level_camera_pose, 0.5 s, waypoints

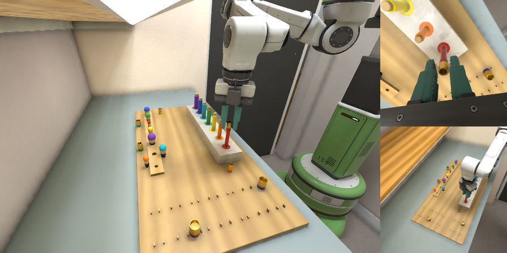R 116 242 428, 0 100 0, 97 0 -24, 22. Camera 1293, 1 51 86, 100 -1 0
R529561357500600500597500476022

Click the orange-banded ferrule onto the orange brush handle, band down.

R528566350500600499597500476022
